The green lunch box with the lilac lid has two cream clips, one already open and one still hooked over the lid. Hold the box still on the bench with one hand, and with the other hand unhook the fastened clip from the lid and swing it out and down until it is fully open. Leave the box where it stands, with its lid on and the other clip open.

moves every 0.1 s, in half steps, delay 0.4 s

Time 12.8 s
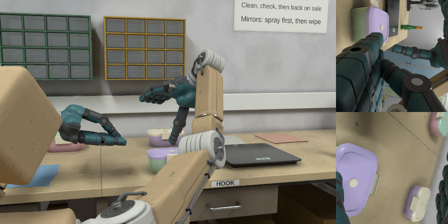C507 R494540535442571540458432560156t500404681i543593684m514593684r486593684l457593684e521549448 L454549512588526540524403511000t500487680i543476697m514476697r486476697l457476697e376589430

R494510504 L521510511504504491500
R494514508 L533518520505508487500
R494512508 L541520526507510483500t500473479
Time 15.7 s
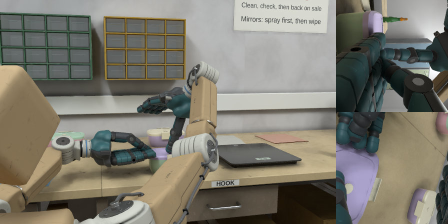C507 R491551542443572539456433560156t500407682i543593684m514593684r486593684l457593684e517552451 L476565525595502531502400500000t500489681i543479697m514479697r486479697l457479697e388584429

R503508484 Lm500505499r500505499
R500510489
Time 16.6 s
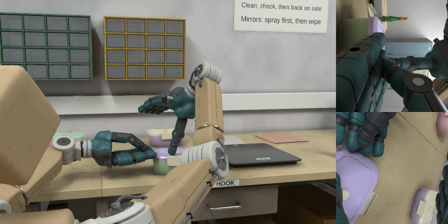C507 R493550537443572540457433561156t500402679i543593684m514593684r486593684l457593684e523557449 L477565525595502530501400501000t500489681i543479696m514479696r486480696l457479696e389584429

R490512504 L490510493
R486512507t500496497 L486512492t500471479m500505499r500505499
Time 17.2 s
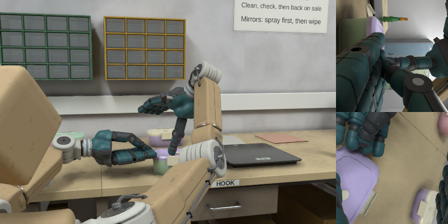C507 R492551537444573539456434561156t500401679i543593684m514593684r486593684l457593684e521556449 L477565525595503530502400501000t500489680i543478697m514478697r486478697l457478697e388584429

R481510509t500504503 L489506491
R483510510t500506503 L491506492
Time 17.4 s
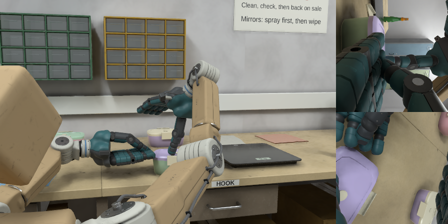C507 R492551538444574538455435561156t500399677i543593684m514593684r486593684l457593684e520555450 L476565525595503531503400501000t500488680i543478697m514478697r486478697l457478697e388586429

R487510510t500508504 L492506492m500508499r500508499
R490510509t500510505 Lm500507499r500507499
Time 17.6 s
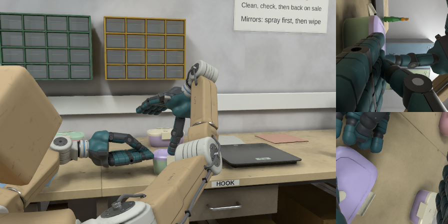C507 R490551539445574538455435561156t500396677i543593684m514593684r486593684l457593684e518554451 L474565524595503531503400501000t500488680i543478697m514477697r486478697l457478697e387588428

Rt500510505 Lm500506499r500506499
R494510504t500509504
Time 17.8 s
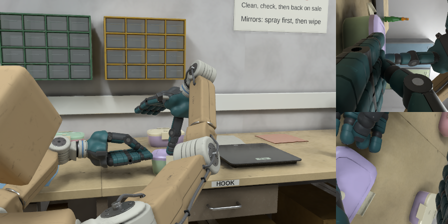C507 R489551539445574538455435561156t500396677i543593684m514593684r486593684l457593684e517554451 L473566524595503531503400501000t500488680i543478697m514478697r486478697l457478697e386589428

hold
Rt500508504
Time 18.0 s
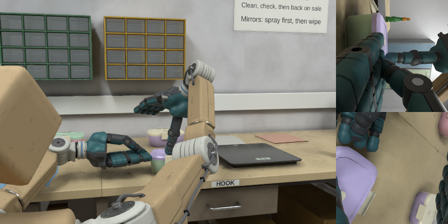C507 R489551540445574538455435562156t500398678i543593684m514593684r486593684l457593684e517554451 L473567524595504531504400502000t500488680i543477697m514477697r486477697l457477697e386589428

Rt500507503
L499496493
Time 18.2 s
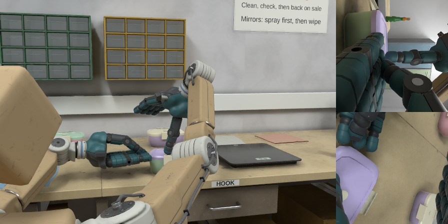C507 R489551540444574538456435562156t500401679i543593684m514593684r486593684l457593684e517554451 L473567524595504531504400502000t500487680i543476697m514476697r486476697l457476697e386589428

R493508501 L497484492
R494506499 L494470493
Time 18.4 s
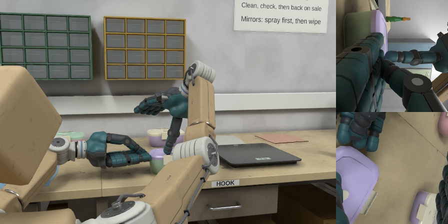C507 R489551540444574538456435562156t500403680i543593684m514593684r486593684l457593684e517554451 L473567524595505531504400502000t500487680i543476697m514476697r486476697l457476697e386589428

R494506493 L496468498500498500500
R492504488t500502501 L500476504
R493504482t500499500 L503488508500496500500
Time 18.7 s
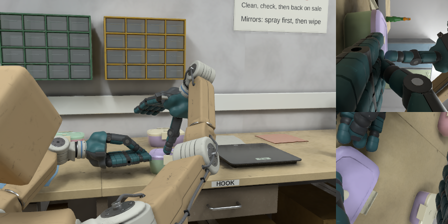C507 R489551540444574538456435562156t500405681i543593684m514593684r486593684l457593684e517554451 L473566524595505531504400502000t500487680i543476697m514476697r486476697l457476697e386589428

R490504478t500497499 L503492508
R493504480t500495498 L501496507500496500500
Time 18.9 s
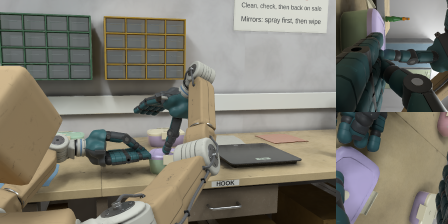C507 R488551540444574538456435562156t500407682i543593684m514593684r486593684l457593684e518555451 L472564523595504531504400502000t500487680i543476697m514476697r486476697l457476697e386588428

R495502485t500493497 L501494507
R499490491t500491496 L501496507500496500500
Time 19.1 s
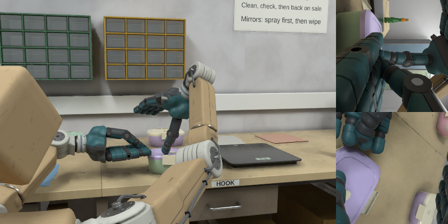C507 R488551539444573539457434561156t500410683i543593684m514593684r486593684l457593684e520557450 L473562525595505531504400502000t500487680i543476697m514476697r486476697l457476697e386586429

R506476492t500490495 L502498505
R531468474 L504508500
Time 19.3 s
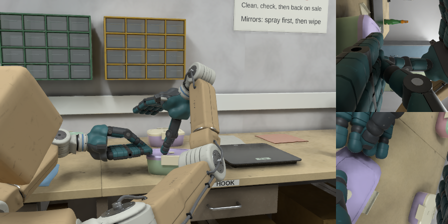C507 R487551537443572540457433560156t500411684i543593684m514593684r486593684l457593684e522559450 L473561526594505533504400502000t500487680i543476697m514476697r486476697l457476697e386584429

R557474453t500497499 L505512493502498501500
R571494441 L502516490
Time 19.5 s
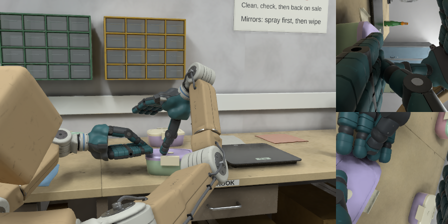C507 R487551536443572540457433560156t500411684i543593684m514593684r486593684l457593684e523560449 L474561528594505533504400502000t500487680i543476697m514476697r486476697l457476697e387582430

R567514444t500501501 L499514491
R553532457 L497512492
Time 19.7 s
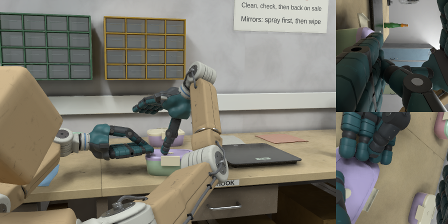C507 R488549536442571540458432560156t500406681i543593684m514593684r486593684l457593684e523559449 L474561530594505535504400502000t500487680i543476697m514476697r486476697l457476697e387580430

R538542473 L496514494r500506499l500511498
R522542490 Lm500506499l500512498
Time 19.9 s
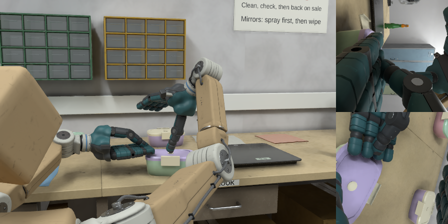C507 R494547531442571540458432560156t500402680i543593684m514593684r486593684l457593684e528558446 L475563530594505535505400502000t500487680i543476697m514476697r486476697l457476697e388580430

R511534505 Ll500513497
R504518517 L496512494499500502500l500514497
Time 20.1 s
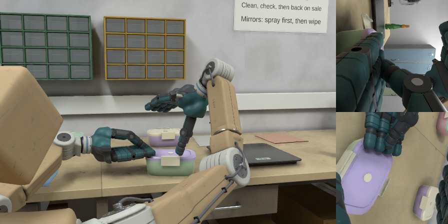C507 R501548525442571541458432560156t500402680i543593684m514593684r486593684l457593684e536560441 L475564530593505535505400501000t500487680i543476697m514476697r486476697l457476697e388582429

R502506525 Ll500515497
R504498528 Ll500516496
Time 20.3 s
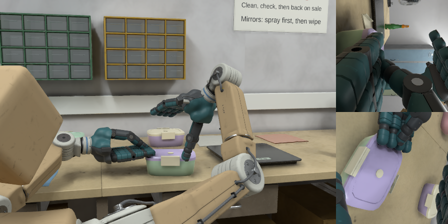C507 R506554522442571541458432560156t500403680i543593684m514593684r486593684l457593684e544564435 L475564530593504535504400501000t500487680i543477697m514477697r486477697l457477697e388581429

R505496528 Ll500518496
R506496531 Ll500519495
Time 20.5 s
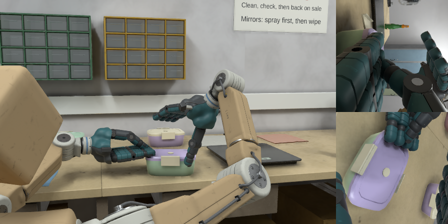C507 R507557523442571541458432560156t500403680i543593684m514593684r486593684l457593684e544565435 L475564530593504535504400502000t500488680i543477697m514477697r486477697l457477697e388581429

R506496533 Lr500505499l500520495
R503498529 Ll500521495
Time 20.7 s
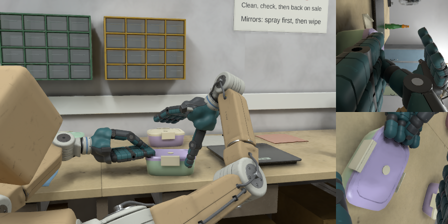C507 R508558526442571540459432560156t500403680i543593684m514593684r486593684l457593684e542565437 L475564530593504535504400502000t500488680i543477697m514477697r486477697l457477697e388581429

R501498524 L497510492m500506499r500506499l500522494
R498498514 Lm500508499r500508499l500518496
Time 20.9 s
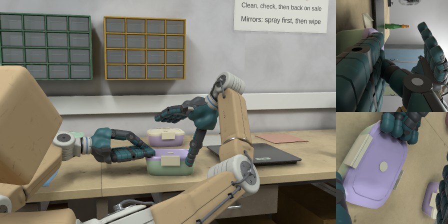C507 R509558530441571540458432560156t500403680i543593684m514593684r486593684l457593684e536562441 L475564530593505535504400502000t500488680i543477697m514477697r486477697l457477697e388582429

R498496506t500501499 Lm500509499r500509499l500511498
R498490495 Lm500510498r500510498l500509498
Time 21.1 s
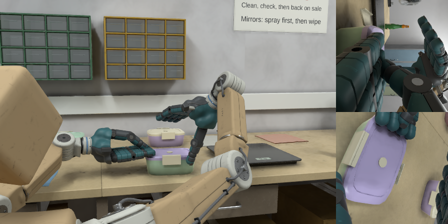C507 R509558533441571539458432560156t500403681i543593684m514593684r486593684l457593684e534561442 L475564530593505535504400502000t500488680i543477697m514477697r486477697l457478697e388582429

R497480488 Lm500507499r500507499l500508498
R489460485 Lr500506499l500506499
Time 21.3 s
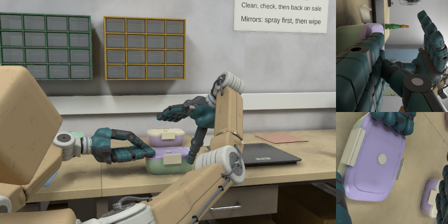C507 R510558536441571539458432560156t500403681i543593684m514593684r486593684l457593684e531558444 L475564530593504536504400502000t500488680i543478697m514478697r486478697l457478697e388582429

R478444486t500499500 Lm500510498r500510498l500509498
R451446499 Ll500508499
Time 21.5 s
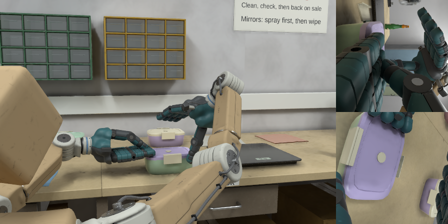C507 R509558537442571540458432560156t500403681i543593684m514593684r486593684l457593684e530557445 L475564530593504536504400502000t500488680i543477697m514477697r486477697l457478697e388582429

R427464513
R419486518 Lm500505499r500505499
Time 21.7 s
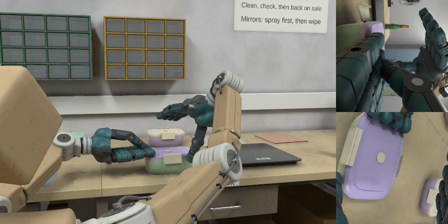C507 R509556537442571540458432560156t500405680i543593684m514593684r486593684l457593684e530557445 L475564530593504535504400502000t500488680i543478697m514477697r486477697l457478697e388582429

R428502517 L496510494m500504499r500504499
R450510511
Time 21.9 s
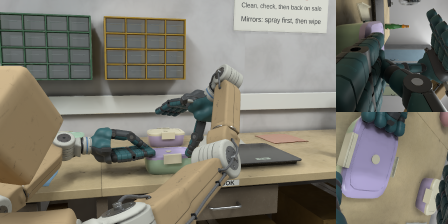C507 R508551536442571540458432560156t500404680i543593684m514593684r486593684l457593684e529553445 L475564530593505535504400501000t500488680i543477697m514477697r486477697l457477697e388582429

R470512505 Lm500510498r500510498l500510498
R485506500 Ll500511498
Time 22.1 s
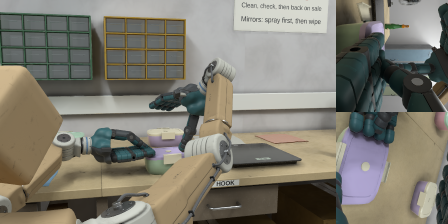C507 R500547537442571540458432560156t500403680i543593684m514593684r486593684l457593684e523551448 L475564530593504535504400501000t500488680i543477697m514477697r486477697l457477697e388582429

Lm500504499r500504499
Ll500509499
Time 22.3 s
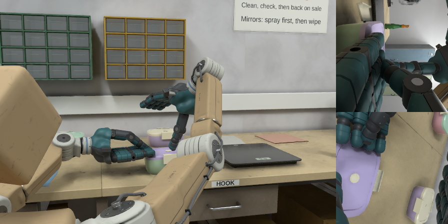C507 R492547540442571540458432560156t500403680i543593684m514593684r486593684l457593684e519552450 L475564530593504535504400502000t500488680i543477697m514477697r486477697l457477697e388582429

Lr500503500l500508499
Lm500503500r500503500
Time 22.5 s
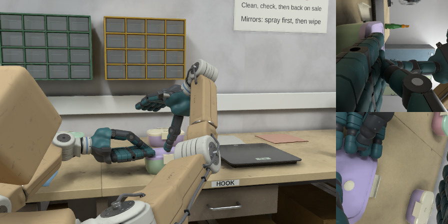C507 R489549541442571540458432560156t500403680i543593684m514593684r486593684l457593684e518553451 L475564530593504535504400502000t500487680i543477697m514477697r486477697l457477697e388582429

Lm500504499r500504499l500508499
R499496493 Lm500508499r500508499l500511498
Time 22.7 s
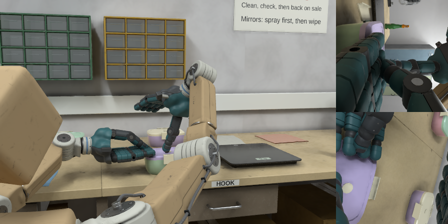C507 R488549541442571540458432560156t500403680i543593684m514593684r486593684l457593684e518554451 L475564530593504535504400502000t500487680i543478697m514477697r486478697l457478697e388582429

R499494493 Ll500513498
Ll500514497
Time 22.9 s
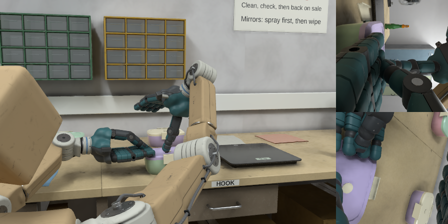C507 R488549541442571540458432560156t500403680i543593684m514593684r486593684l457593684e518554451 L475564530593504535504400502000t500487680i543477697m514477697r486477697l457477697e388582429

Lr500507499l500515497
Li500508499l500516496
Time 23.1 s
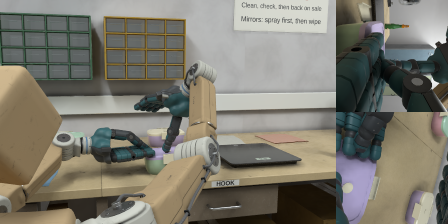C507 R488549541442571540458432560156t500403680i543593684m514593684r486593684l457593684e518554451 L475564530593504535504400502000t500487680i543476697m514476697r486476697l457476697e388582429

Lm500507499l500517496
R497498497 L497514492l500518496
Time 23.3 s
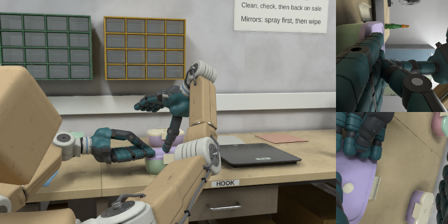C507 R488549541442571540458432560156t500403680i543593684m514593684r486593684l457593684e518554451 L475564530593504535504400502000t500487680i543477697m514477697r486477697l457477697e388582429

R495502502 L497520492l500520495
R493506506 L496526494l500521495
R494506504 L498532495l500521494
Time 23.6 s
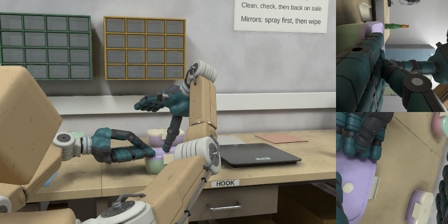C507 R488549541442571540458432560156t500403680i543593684m514593684r486593684l457593684e518554451 L475564530593504535504400502000t500487680i543477697m514477697r486477697l457477697e388582429

R498506499 L500538496l500522494
R500506496 L500542496i500507499l500522494
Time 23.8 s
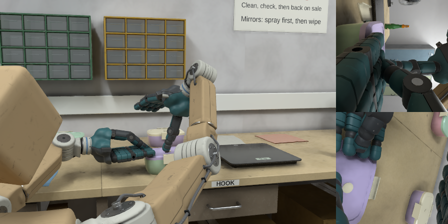C507 R488549541442571540458432560156t500403680i543593684m514593684r486593684l457593684e518554451 L475564529593504536504400501000t500488680i543477697m514477697r486477697l457477697e388582429

R501506494 L499544497l500522493
R501506492 L499544497l500523493
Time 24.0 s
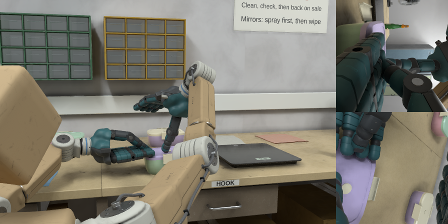C507 R487550542442571540458432560156t500403680i543593684m514593684r486593684l457593684e517554451 L475564529593504536504400501000t500488680i543478697m514478697r486478697l457478697e388582429

R502506490 Lr500504499l500523493
R503508488t500497499 Lm500504499
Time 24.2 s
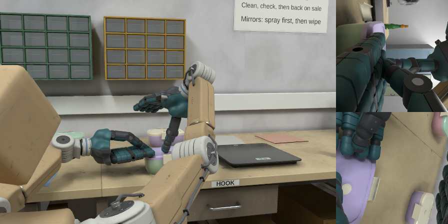C507 R487550542442571540458432560156t500404680i543593684m514593684r486593684l457593684e517554451 L475565529593503536503400500000t500489681i543479697m514479697r486479697l457479697e388583429

R505508487t500495498 Li500505499l500524492
R506506485 Lr500504499l500513497
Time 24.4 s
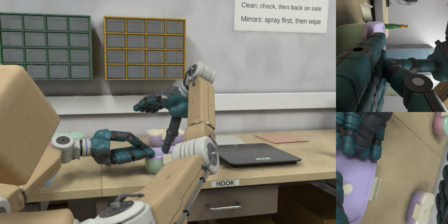C507 R488550541443571540458432560156t500405681i543593684m514593684r486593684l457593684e517554451 L475565529593503536503400500000t500489681i543480697m514480697r486480697l457480697e388583429

R507506483t500491496 Ll500507499
R507506483t500490495 Ll500505499
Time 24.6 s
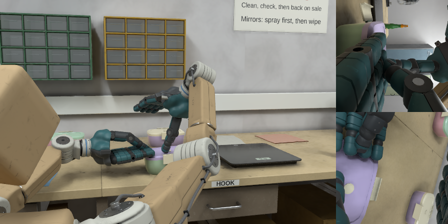C507 R488550540443571540457432560156t500407682i543593684m514593684r486593684l457593684e518555451 L475565529593503535503400500000t500490681i543481697m514481697r486481697l457481696e388582429

R508506486t500489495 Lm500504499r500505499
Rt500488494 Lr500507499
